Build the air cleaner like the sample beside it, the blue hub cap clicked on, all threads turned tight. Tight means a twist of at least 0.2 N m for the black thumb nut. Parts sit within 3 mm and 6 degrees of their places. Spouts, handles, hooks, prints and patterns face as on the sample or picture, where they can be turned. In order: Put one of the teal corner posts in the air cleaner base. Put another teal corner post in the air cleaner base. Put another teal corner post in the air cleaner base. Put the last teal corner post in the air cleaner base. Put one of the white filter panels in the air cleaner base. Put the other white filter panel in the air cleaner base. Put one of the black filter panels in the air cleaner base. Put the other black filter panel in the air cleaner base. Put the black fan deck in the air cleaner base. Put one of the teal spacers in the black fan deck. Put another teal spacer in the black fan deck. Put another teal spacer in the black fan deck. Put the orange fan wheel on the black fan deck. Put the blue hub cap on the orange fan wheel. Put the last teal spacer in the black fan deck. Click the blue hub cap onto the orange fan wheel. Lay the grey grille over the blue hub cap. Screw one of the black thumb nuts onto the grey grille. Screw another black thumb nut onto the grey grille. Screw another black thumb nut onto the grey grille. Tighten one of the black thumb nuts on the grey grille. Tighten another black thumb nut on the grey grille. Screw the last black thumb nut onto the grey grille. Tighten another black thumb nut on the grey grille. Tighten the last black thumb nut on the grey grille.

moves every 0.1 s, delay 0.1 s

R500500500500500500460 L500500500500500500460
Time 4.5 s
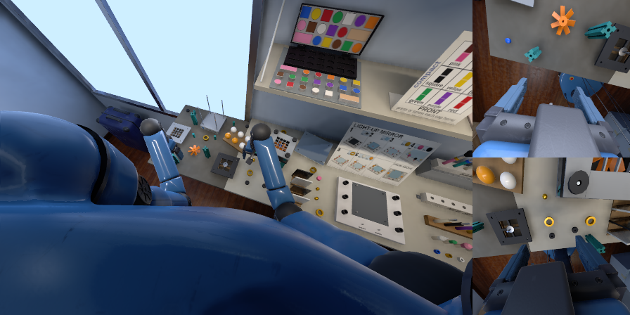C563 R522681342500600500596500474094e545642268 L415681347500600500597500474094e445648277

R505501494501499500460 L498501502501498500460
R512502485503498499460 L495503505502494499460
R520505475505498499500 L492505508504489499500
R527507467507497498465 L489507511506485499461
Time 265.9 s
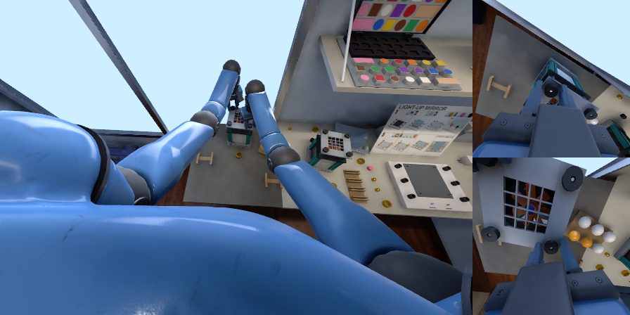C563 R516666383499600499588501548035e536611306 L492666414500600500588500547035e471606337

R500500500501449500500 L500500499500448500500
R500500499500449500500 L500499499501449500500
R500499500500448500500 L500499499501449500500
R500499500500448500500 L500500500500448500500
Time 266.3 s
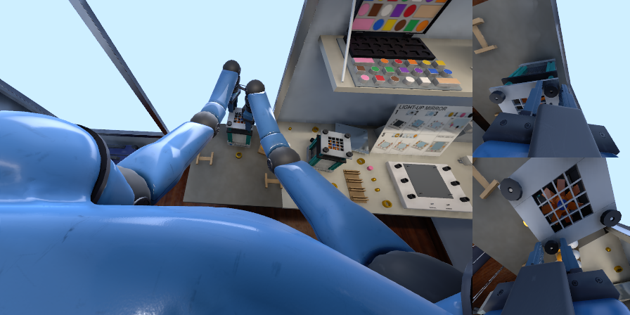C563 R516666383499600500528501596035e536611306 L492666414500600500529500596035e471607337

R500500500500452500500 L500500500500452500500
R500500500500470500500 L500499500500470500500
hold
hold
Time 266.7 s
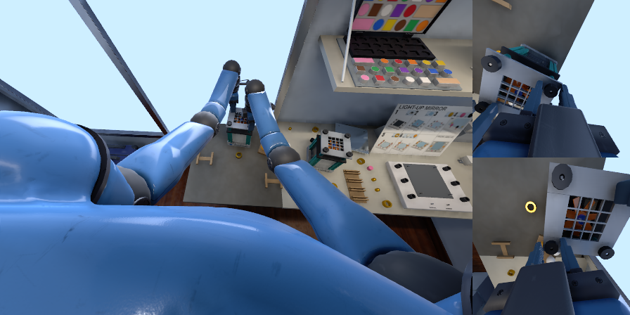C563 R516666383500600499482501598035e536611306 L492666414500600500482500598035e471606337

R500499499501500500483 L500500500500500500483
hold
hold
R500500500
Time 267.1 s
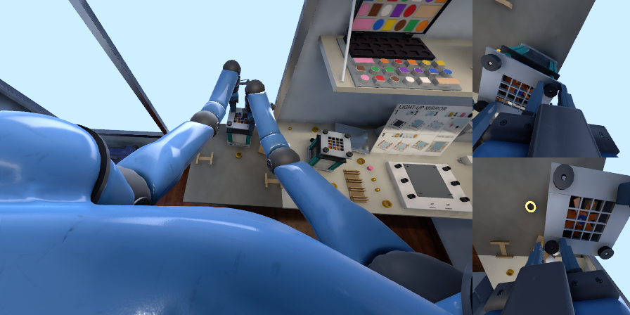C563 R516666383500600500482500598035e536611306 L492666414500600500482500598025e471606337

hold
hold
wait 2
R500500499499522500500 L500499500500522500500
R500500499499544500500 L500499500500544500500
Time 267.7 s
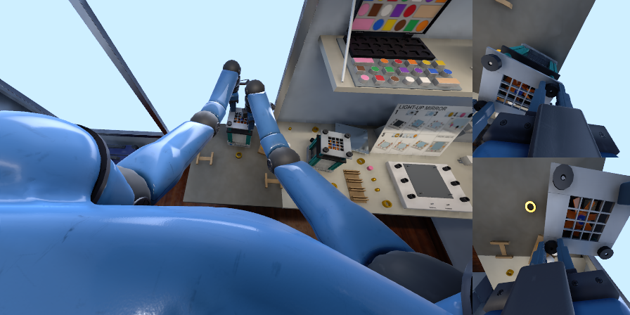C563 R516666383500600500487500599024e536611306 L492666414500600500487500599024e471606337

R500500499499551500500 L500499500500551500500
R500500499499552500500 L500499500500552500500
R500500499499552500500 L500500500500552500500
R500500500499552500500 L500500500500552500500
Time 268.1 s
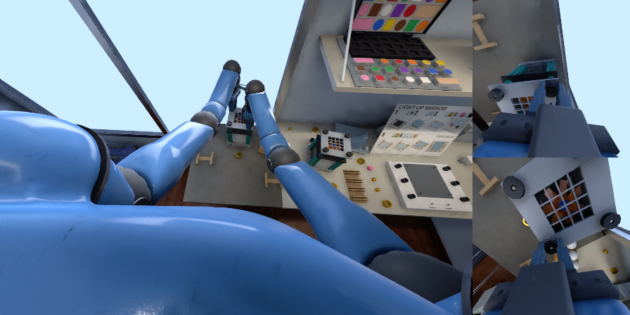C563 R516666383500600500560500580024e536611306 L493666414500600500560500580024e471606337

R500500500499552500500 L499500500500552500500
R500500500499552500500 L499500500500552500500
R500500500500552500500 L500500500500552500500
R501500500500552500500 L500500500500552500500
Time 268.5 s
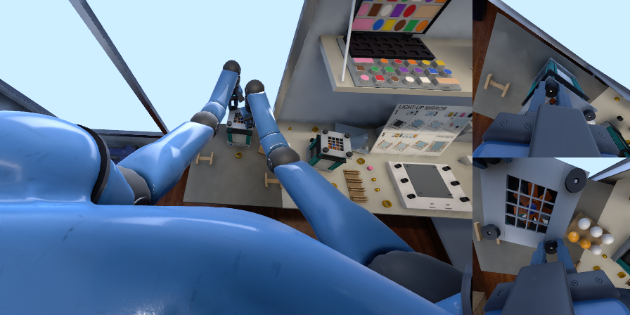C563 R516666383500600500599500514024e536611306 L492666414500600500599500514024e471606337

R501500500500552500500 L500500500500552500500
R501500500500551500500 L500500500500551500500
R501500500500551500500 L499500500500551500500
R501500500500552500500 L499500500500552500500
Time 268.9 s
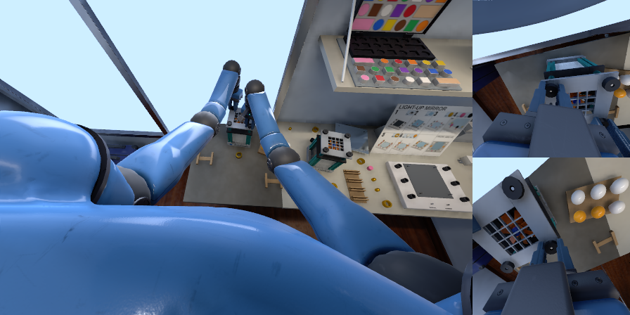C563 R516666383500600500580500440024e536611306 L493666414500600500580500440024e471606337

R501500500500552500500 L499500500500552500500
R501500500500552500500 L499500500500552500500
R501500500500552500500 L499499500500551500500
R501500499500552500500 L500499500500552500500
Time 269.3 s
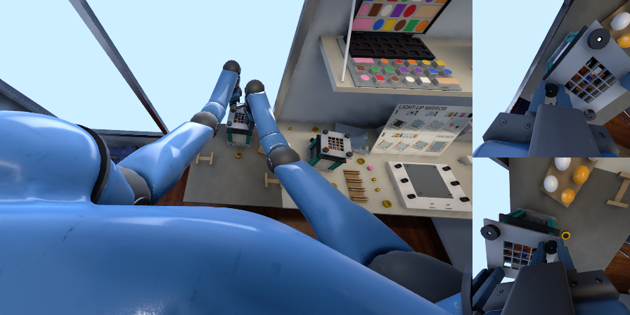C563 R516666383500600500514500401024e536611306 L493666414500600500513500401024e471606337

R501500499500552500500 L500499500500552500500
R501500499500548500511 L500499500500548500511
R501500499500530500500 L499499500500530500500
hold
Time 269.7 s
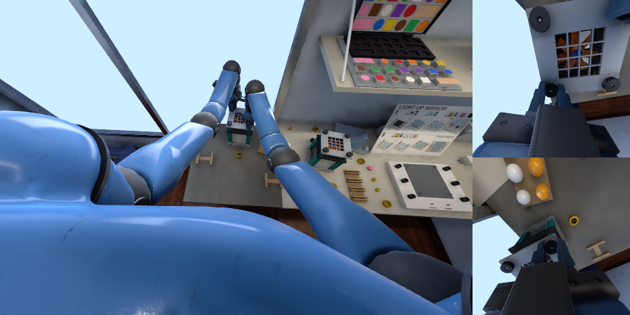C563 R516666383500600500445500417024e536611306 L493666414500600500444500417024e471607337

hold
R500499500500500500500
hold
hold
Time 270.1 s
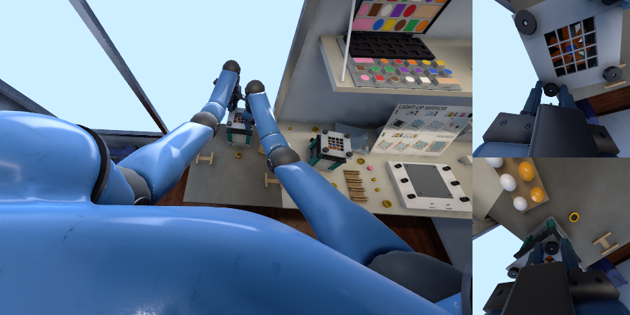C563 R516666383500600500441500419035e536611306 L492666414500600500441500419035e471606337

hold
R500500499500478500500 L501500499500479500500
R500500500500456500500 L501500499500457500500
R500500500500449500500 L500500500500449500500
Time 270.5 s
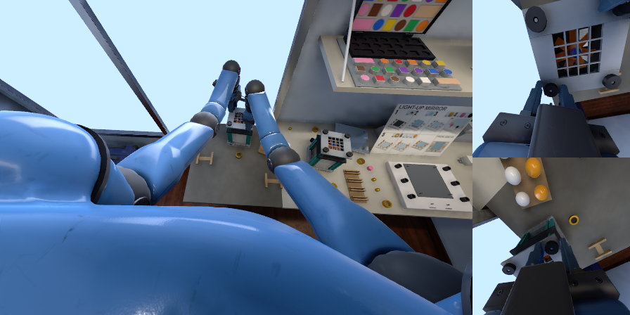C563 R516666383500600500470500404035e536611306 L492666414500600500470500405035e471607337

R500499500500449501500 L499499500500448500500
R500500500500449501500 L499499500500448500500
R500500500500448500500 L500500500500449500500
R500499500500448500500 L500500500500449500500
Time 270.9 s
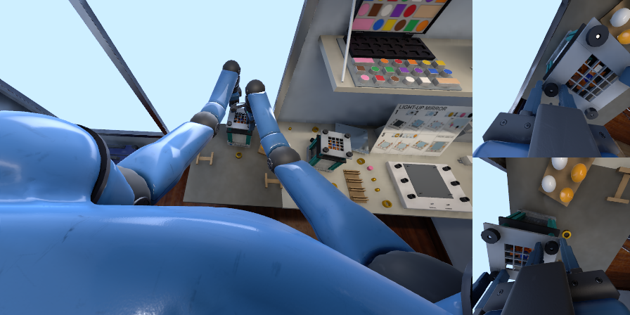C563 R516666383500600500546500411035e536611306 L492666414500600500546500411035e471606337

R499499500500449500500 L500499499500448500500
R500500499501449500500 L500499499500448500500
R500500499501448500500 L500500500500449500500
R500500499500448500500 L500500500500449500500
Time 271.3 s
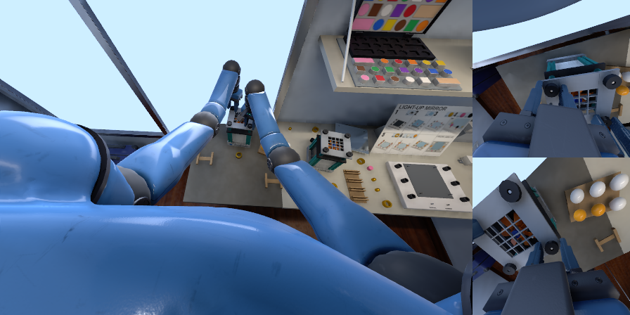C563 R516667383500600500595500470035e536611306 L492666414500600500595500470035e471606337

R500499500500449500500 L500499500500449500500
R500499500500449500500 L500500499500448500500
R500500500500449500500 L500500499500448500500
R500500500500448500500 L500500499500448500500
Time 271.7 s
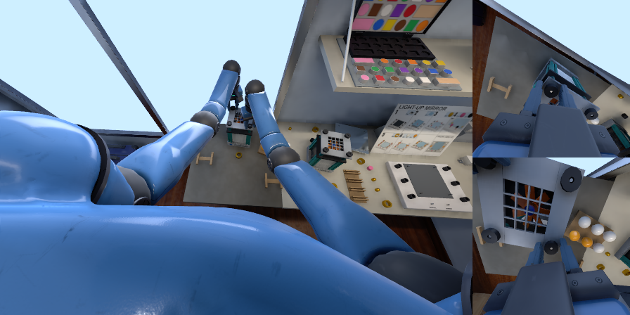C563 R516666383500600500589500546035e536611306 L492667414500600500589500547035e471606337

R500499500500448500500 L500499500500449500500
R500499500500449500500 L500499500501449500500
R500500499500452500500 L500500500501452500500
R500500499500470500500 L500500499500470500500
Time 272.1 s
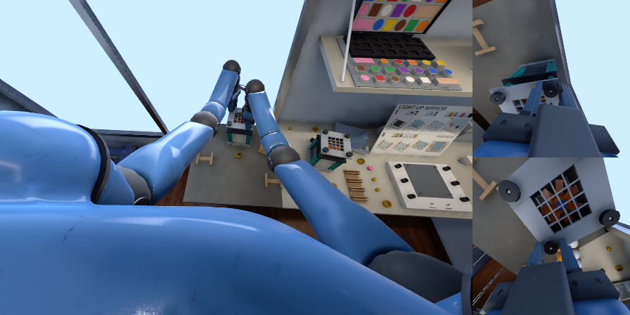C563 R516666383500600500532501595035e536611306 L492667414500600500532500595035e471606337

R500500499500490500500 L500499500
hold
R500500500500500500483 L500500500500500500483
hold
hold
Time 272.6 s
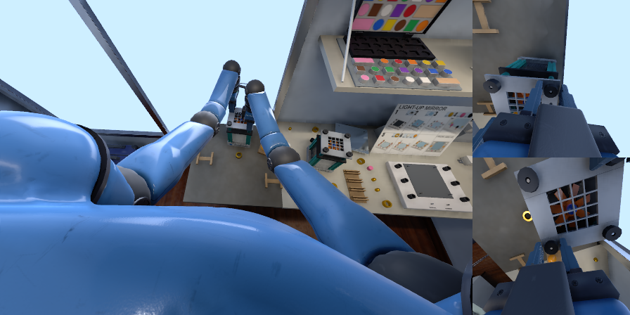C563 R516666383500600499523501597035e536610306 L492666414500600500523500597035e471606337

hold
hold
R500499500
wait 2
R500499500500522500500 L500499500500522500500
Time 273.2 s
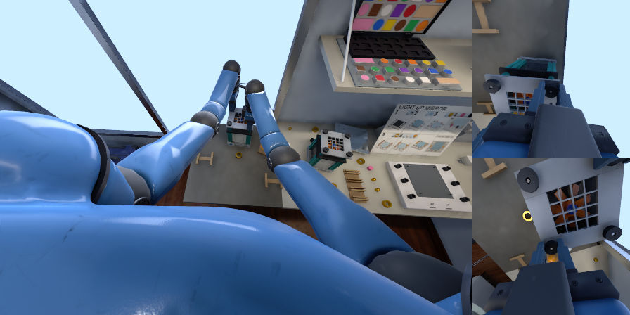C563 R516666383500600499523501597026e536611306 L492666414500600500523500597026e471606337

R500499500500544500500 L500499500500544500500
R500499500500551500500 L500499500500551500500
R500499500500551500500 L500499499500551500500
R500499500500552500500 L500499499500551500500
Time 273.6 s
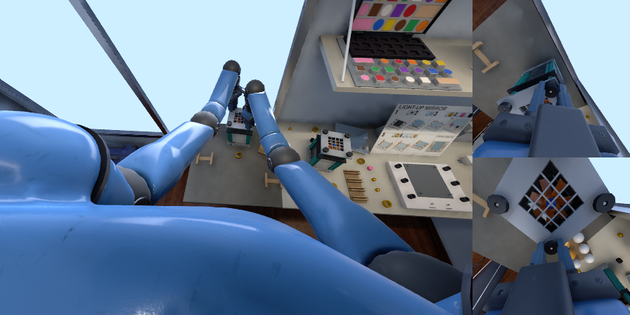C563 R516667383499600500581501558026e536611306 L492666414500600500581500558026e471606337

R500499500500552500500 L500499499500551500500
R500499500500551500500 L500499499500552500500
R500499500500551500500 L499499499499552500500
R500499500500552500500 L499499499499552500500
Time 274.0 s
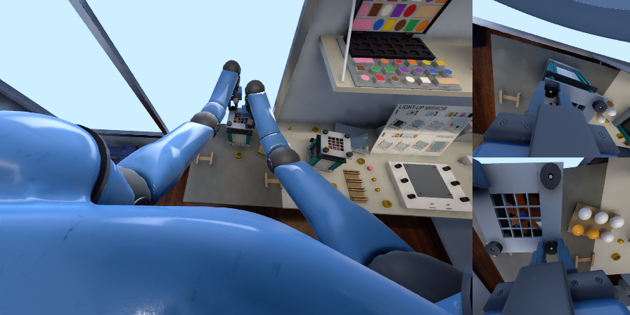C563 R516667383499600500599501484026e536611306 L492667414500600500599500484026e471606337

R500499500499552500500 L499499499500551500500
R500499500499551500500 L499499499500551500500
R500499500500552499500 L499499499500552500500
R499499499500552499500 L499499500500553500500
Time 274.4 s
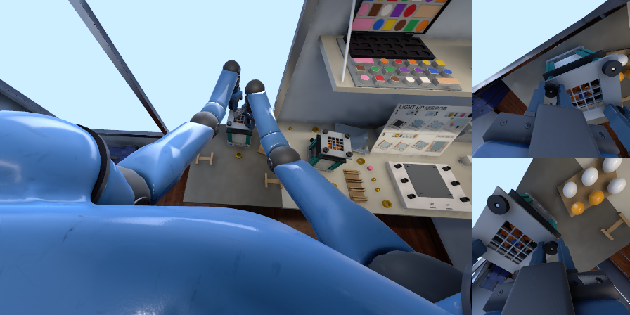C563 R516667383500600500559500419025e536611306 L492667414500600500559500419026e471606337

R499499499500548500500 L499499500500549500500
R499499500500531500500 L499499500500530500500
hold
hold
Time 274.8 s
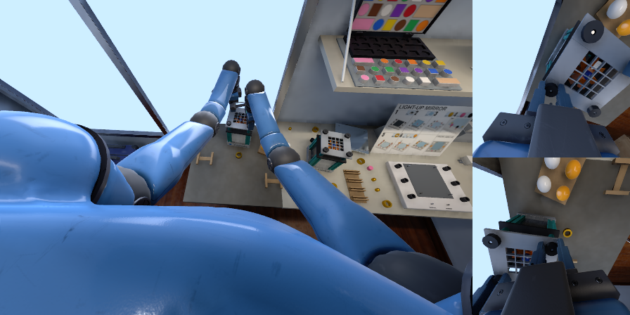C563 R516667383500600499517499401025e536611306 L492667414500600500517500401025e471606337

R500499501501501500504
L500499499500501500500
hold
R500499501501503500500 L500499499500503500500
R500499501501515500500 L500499499500515500500
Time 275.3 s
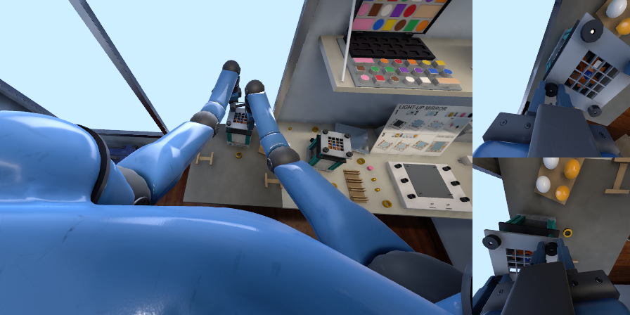C563 R516667383500600499516499401025e536611306 L492667414500600500516500401025e471606337

R500499501500526500500 L500499499500526500500
R500499502500520500500 L500499499500520500500
L501500499500509500500
hold
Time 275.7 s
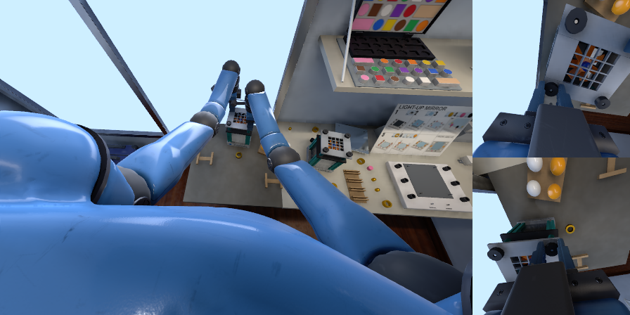C563 R516667383500600499490499400026e536611306 L492666415500600501491501400026e471606337

hold
R499499503501500500512 L501500499499501500512
hold
hold
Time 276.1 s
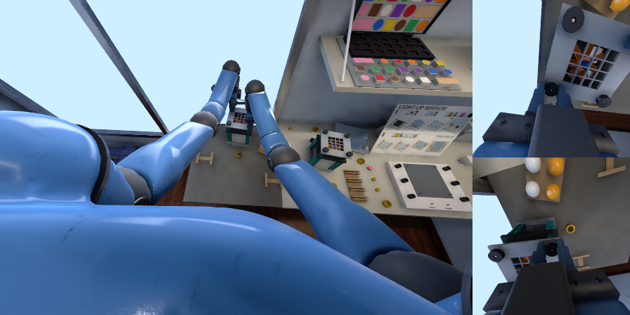C563 R516667383500600499490499400026e536610306 L492666415500600500490500401026e471606338

L501500499500500500500
hold
R500500499
hold
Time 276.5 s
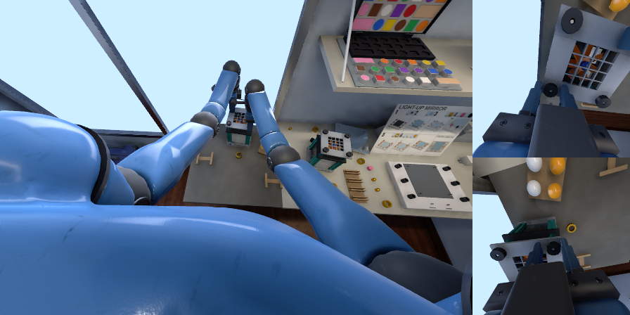C563 R516666383500600499490499400038e536610306 L492667414500600500490500401038e471606337

hold
hold
R500500500
hold
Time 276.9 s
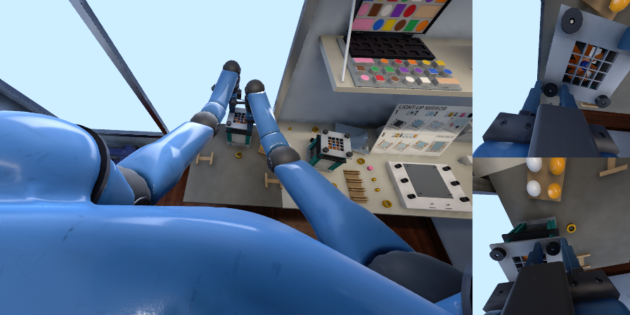C563 R516666383500600499490499400038e536610306 L492667414500600500490500401038e471606337

R500498500 L500498500
R500490500 L500490500
R502482499500500500540 L498481499500500500540
R510477496500500500540 L488477499500500500540
R521478493500500500540 L476478499500500500540
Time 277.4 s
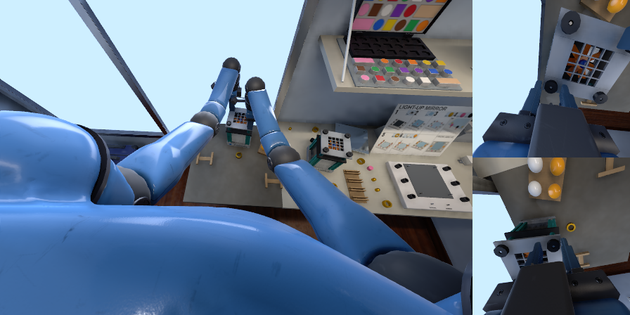C563 R517661383500600500490499400038e537611306 L491661414500600500490500401038e470607337

R534488490500501500540 L463488498500500500540
R542499488500500500540 L454500498499500500540
R546508487500500500540 L451508499499500500531
R545510487500500500531 L452511499
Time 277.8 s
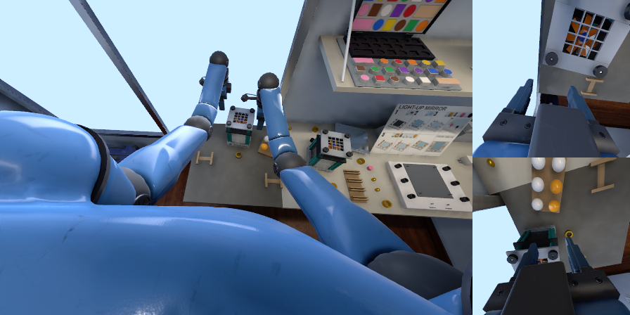C563 R532657379499600500490500400070e546619301 L474657414500600500490500401078e461612335

R536510489 L460510499
R527508492 L470507499
R515504495 L484504499
hold
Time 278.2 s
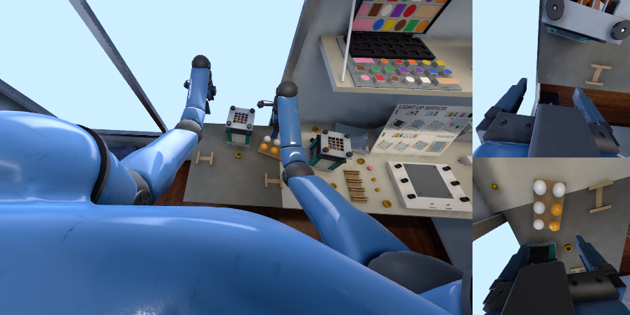C563 R547662375499600500490500401094e552623297 L459662413500600500490500401094e454614334

hold
hold
hold
hold
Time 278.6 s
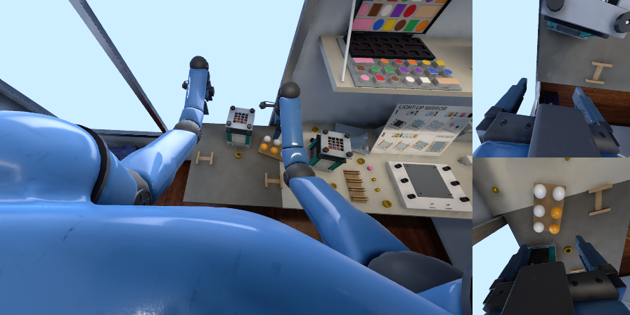C563 R547662375499600500490500400094e552623297 L458662413500600500490500401094e454614334

hold
hold
hold
hold
